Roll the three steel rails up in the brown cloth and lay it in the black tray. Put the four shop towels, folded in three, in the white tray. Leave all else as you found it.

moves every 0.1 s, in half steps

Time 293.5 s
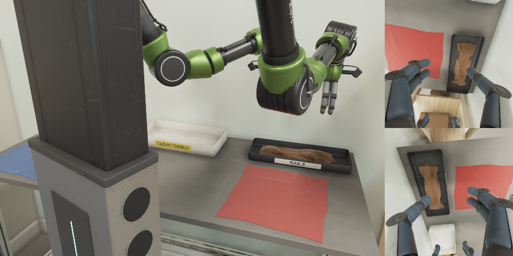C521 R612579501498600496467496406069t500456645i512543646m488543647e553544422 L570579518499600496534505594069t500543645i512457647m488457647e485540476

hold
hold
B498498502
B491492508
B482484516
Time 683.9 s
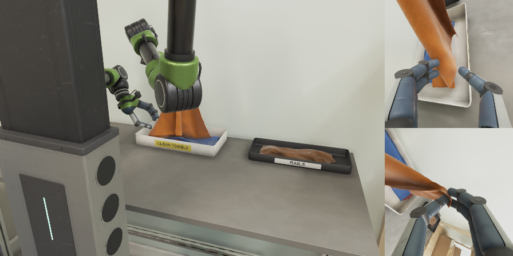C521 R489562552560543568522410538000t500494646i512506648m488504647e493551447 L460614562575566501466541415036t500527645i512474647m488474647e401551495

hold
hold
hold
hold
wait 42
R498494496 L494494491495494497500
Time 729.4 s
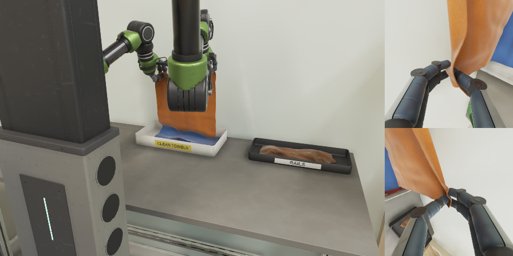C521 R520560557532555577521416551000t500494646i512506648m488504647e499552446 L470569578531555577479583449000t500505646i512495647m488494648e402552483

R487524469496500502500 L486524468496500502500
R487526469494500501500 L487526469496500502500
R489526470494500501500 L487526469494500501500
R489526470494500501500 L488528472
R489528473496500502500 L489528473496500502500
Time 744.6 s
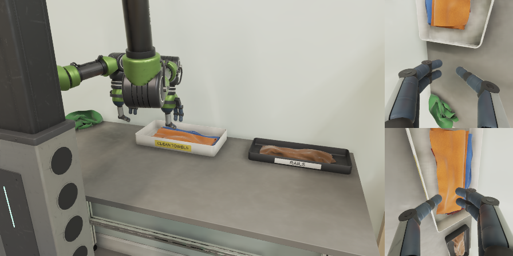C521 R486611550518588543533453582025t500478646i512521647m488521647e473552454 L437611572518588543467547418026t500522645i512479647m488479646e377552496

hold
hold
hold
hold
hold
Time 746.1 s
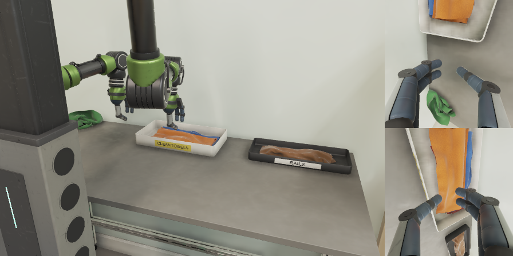C521 R487611550518588543533453582025t500478646i512521647m488521647e473552454 L431609574514589543473546415028t500524645i512478647m488478646e376552495

L417488525497470501500t500501500
L410488528497468501500t500502500i500498500m500498500
L405488531496464502500t500501500
L404490533496462502500t500502500i500498500m500498500
L403492535494462501500
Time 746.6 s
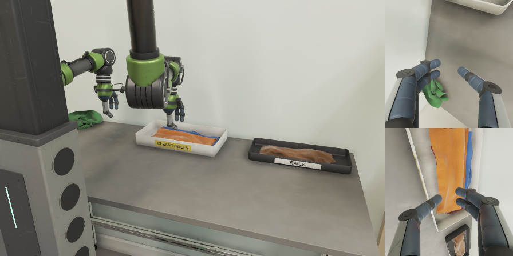C521 R487611550518588543533453582025t500478646i512521647m488521647e473552454 L413607580504590543492543410033t500526645i512476647m488476646e374552494

L400494535494460501500t500502500i500498500m500498500
L399494537494460501500
L398496539494458501500t500502500i500498500m500498500
L399500540491458499500t500501500
L402502539488458496500t500501500i500498500m500498500
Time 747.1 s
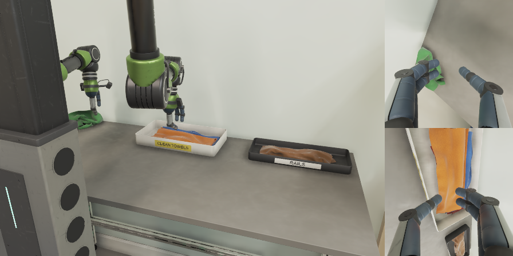C521 R487611550518588543533453582025t500478646i512521647m488521647e473552454 L394607587494592538517539409038t500528646i512473647m488473647e373552497

L404506540486458495500t500501500
L407508543487458494500
L410512542487458494500t500501500m500499500
L415514541487460494500t500501500i500499500m500499500
L420516542486460495500t500501500m500499500
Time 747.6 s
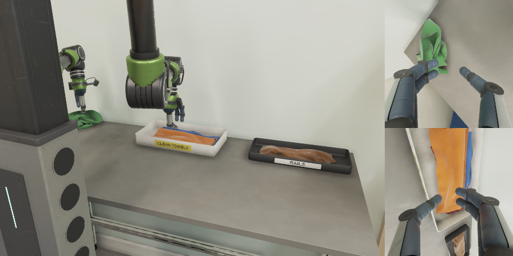C521 R487611550518588543533453582025t500478646i512521647m488521647e473552454 L376609595489596527543529415040t500529646i512472647m488472647e371550507

L424518540488462496500t500502500i500498500m500499500
L431520537488464496500t500501500m500499500
L437520534489468495500t500501500m500499500
L444518532491470496500m500499500
L449516528492474497500
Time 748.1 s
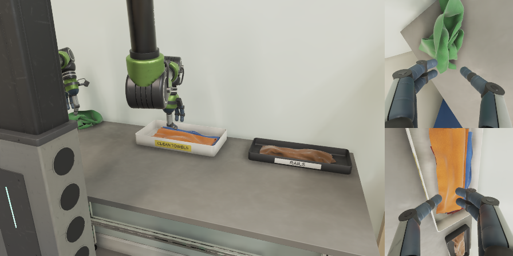C521 R487611550518588543533453582025t500478646i512521647m488521647e473552454 L364614602487598517562521425043t500531646i512470647m488471647e368547519

L465510519495482497500
L479506510497490498500
hold
L498498499
hold
hold
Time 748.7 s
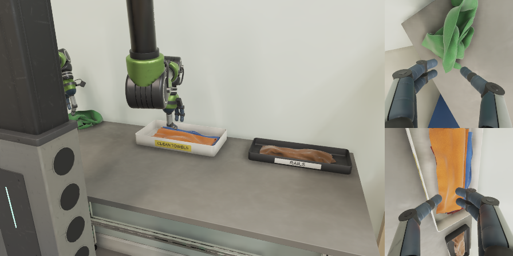C521 R487611550518588543533453582025t500478646i512521647m488521647e473552454 L360615604487598514567519428043t500531646i512470647m488470647e365545524

hold
hold
L504498498
hold
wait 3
L497506501502500497500i500501500
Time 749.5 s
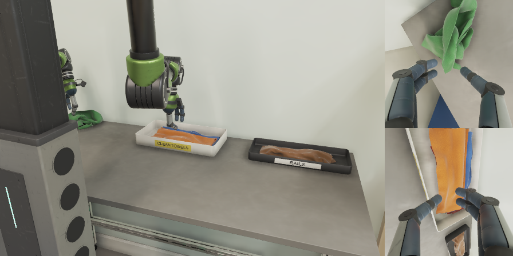C521 R487611550518588543533453582025t500478646i512521647m488521647e473552454 L360615604487598514567519428043t500531646i512470647m488470647e366545524

L494512501506502492500t500499500m500501500
L492518502506502487500t500496499i500504499m500503499
L490520500507502486500t500499500i500501500m500501500
L490520500507502486500t500496499i500503499m500503499
L493520500506502485500t500500501i500501500m500499500
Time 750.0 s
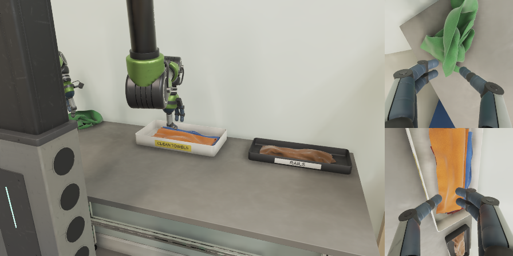C521 R487611550518588543533453582025t500478646i512521647m488521647e473552454 L359618605494598517567517428039t500528645i512472646m488472646e364545524

L496522499504502483500i500500501m500500501
L497522498505502482500t500501500i500499500
L498520499504502481500m500501500
L498518496504502481500t500499500i500501500m500501500
L498512496504502483500t500495499i500504499m500503499
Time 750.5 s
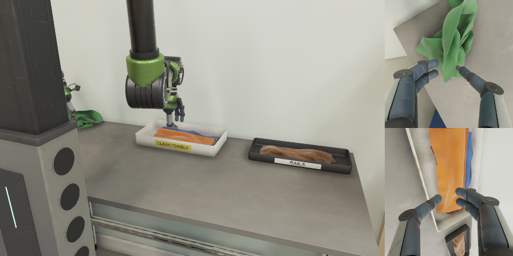C521 R487611550518588543533453582025t500478646i512521647m488521647e473552454 L359622605506598520568511427039t500528645i512473646m488472647e361544525

L498508496503502485500t500499500i500502500m500502500
Lt500495499i500504499m500505499
Lt500501500i500499500m500501500
hold
Lt500500501i500501501m500501501
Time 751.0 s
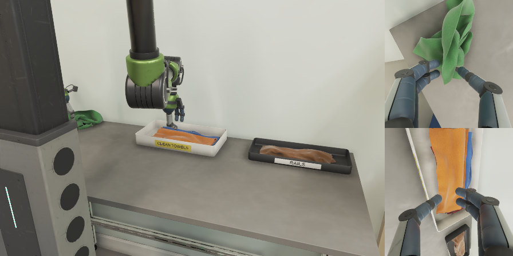C521 R487611550518588543533453582025t500478646i512521647m488521647e473552454 L358624605513597521568507427034t500526645i512475646m488475646e360544526

L502498497t500497500i500502500m500502500
Lt500498500i500502500m500502500
Lt500496499i500503499m500504499
Lt500498500i500503500m500503500
L502496497t500498500i500502500
Lt500499501m500502501
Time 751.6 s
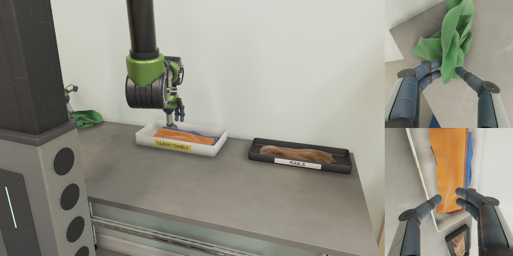C521 R487611550518588543533453582025t500478646i512521647m488521647e473552454 L359624605513597521568507427025t500521645i512479646m488480646e360544526

L502496497t500497500i500504500m500503500
L502494497t500499500i500501500m500501500
L503494495t500494498i500505499m500505498
L503494495502500501500t500496500i500504500m500505500
hold
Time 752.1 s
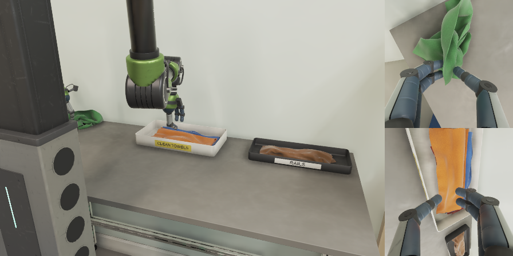C521 R487611550518588543533453582025t500478646i512521647m488521647e473552454 L359623605513597522568507427015t500516645i512483646m488485646e360544525

L501494496t500498501i500503501m500503501
L501494496502500501500t500497501i500503501m500505500
L501494496t500496500i500504500m500505500
L503494495502500501500t500495500i500505500m500505500
Lt500495500i500505500m500505500
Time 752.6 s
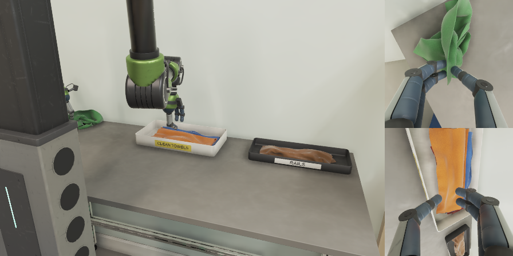C521 R487611550518588543533453582025t500478646i512521647m488521647e473552454 L359622605512597522568508427006t500512645i512488647m488490647e361545524

L502494497t500495500i500505500m500505500
Lt500495500i500505500m500505500
Lt500495500i500505500m500505500
Lt500495500i500505500m500506500
Lt500494499i500506499
Lt500497499i500505499m500504498
Lt500490496i500508497m500509496
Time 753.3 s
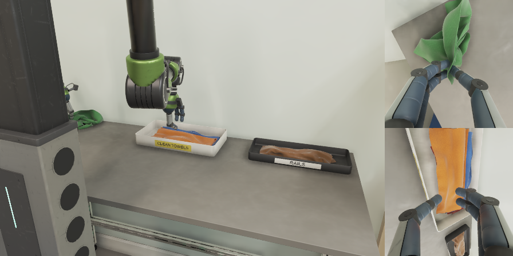C521 R487611550518588543533453582025t500478646i512521647m488521647e473552454 L359622604512597523568509427000t500508647i512494648m488494649e361545523

Lt500484492i500512494m500514493
Lt500481490i500515493m500517492
Li500514493
hold
hold
R501496496502502504500 L502490497504502505500
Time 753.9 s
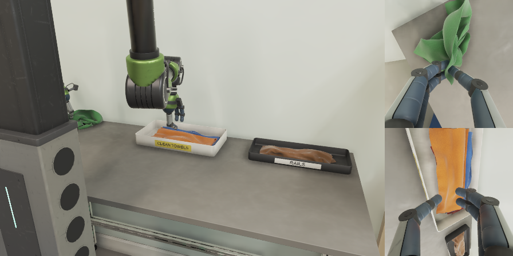C521 R487611550518588543533453582025t500478646i512521647m488521647e473552454 L359622604512597523568509427000t500506646i512495647m488495648e361545523

R498494492504502508500 L502480497508504510500
R497492491506504509500 L503470495510506514500
R496490488506504512500 L505464493513508516500
R495488487506504512500 L506460492515508517500
R493490485508504513500 L507458493515510517500
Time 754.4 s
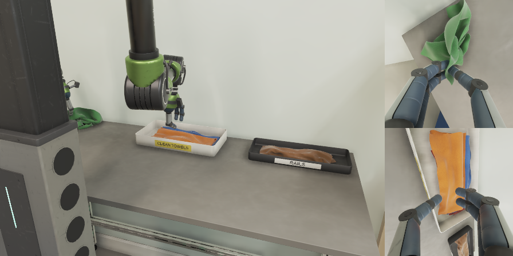C521 R486609549514588546538453579025t500478646i512521647m488521647e473552451 L360617604505596528564519425000t500506646i512495647m488495648e363547518

R490490486508504513500 L507458493516510519500
R489488488510506514500 L508456491515510520500
R487488484509506516500 L510454490517510521500
R485488483510506517500 L510452490518512520500
R484488481511506520500 L511450488521512519500
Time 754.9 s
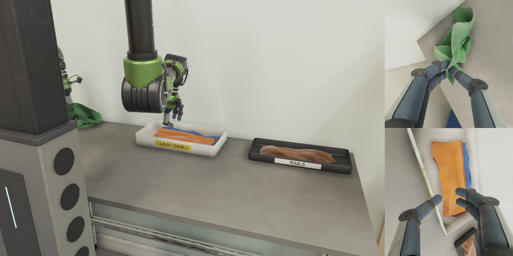C521 R483607547507586550545452575025t500478646i512521647m488521647e472552446 L361609603495592538555535424000t500506646i512495647m488495648e367550509

R479486481512506521500t500499500 L514448487522514518500
R476486478513508524500 L516448484522516518500
R472484478515508525500 L519446484523516519500
R466484476515508525500 L520444482526516518500
R463484477515508525500i500501500m500501500 L524444480526516518500
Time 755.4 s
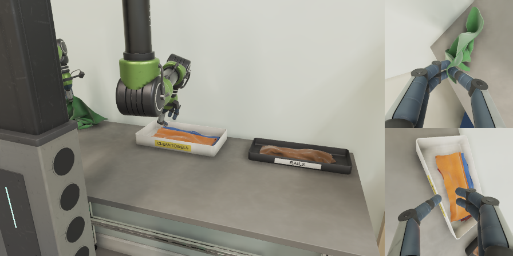C521 R478605543497582557556454569026t500477646i512521647m488521647e471552439 L364599601489584552542552426000t500506646i512495647m488495648e369552499

R458486476515510525500 L525444478526518518500
R456486476513510526500 L528442478526518518500
R453488477515510527500 L529444476526518518500
R452492479515508527500 L530444474526518518500
R450496480517508529500 L531446473526516515500
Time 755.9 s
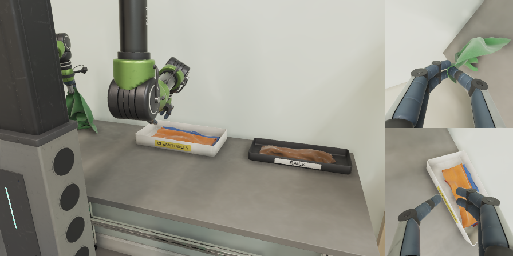C521 R471602540489576564566458562027t500477646i512522647m488522647e468551430 L368589598486574566528567431000t500506646i512495647m488495648e370552487

R448498483517510529500 L532446471524516514500
R445500484518510530500 L536444469524516512500
R441500486518510530500t500499500i500501500m500501500 L537442467525514510500
R439500487520510531500 L540444464524514507500
R436502487517510531500 L541444462524514507500
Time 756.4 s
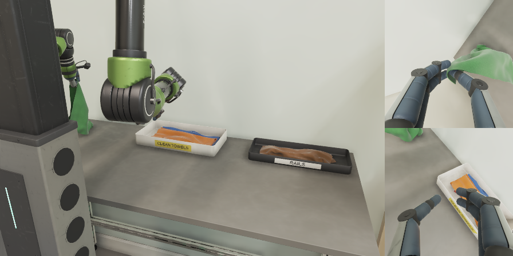C521 R459602537479564574578466552028t500477646i512522647m488522647e467549421 L376577592488560579514580442000t500506646i512495647m488495648e368552476

R435500489517510531500 L543448459521514508500
R435502492517510531500 L545452460521514508500
R437502495518510530500 L545458460521514508500
R442502499518510530500 L545464463523514506500
R447502502515510527500 L544470465520514506500
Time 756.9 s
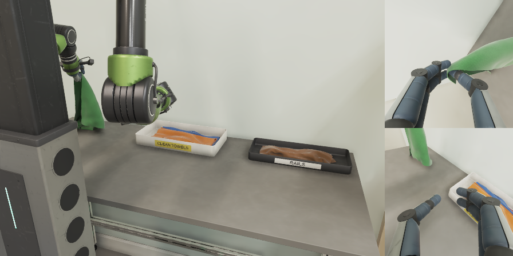C521 R447602536473552581587476544029t500476646i512523647m488522647e469547415 L384569586492549587506587452000t500506646i512495647m488495648e363549465

R452502503513508524500t500499500i500501500m500501500 L543474466517512504500
R453504504512508521500 L540480467513510502500
R455506505510506517500 L539482469510510500500
R458506508510506517500 L539484471508510498500
R461506507509504516500 L539486471507510500500
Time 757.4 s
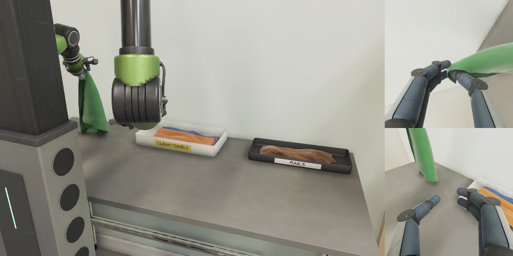C521 R437603537471540587592487537031t500475646i512523647m488523647e474547415 L392564579499539592501592461000t500506646i512495647m488495648e357547460

R462508505509504516500 L538486473507510500500
R464508507510504514500 L537488472506510499500
R467510506508504513500 L534490475506508499500
R469510506508504513500 L534492475506508499500
R472510505506504512500 L533494477506508499500
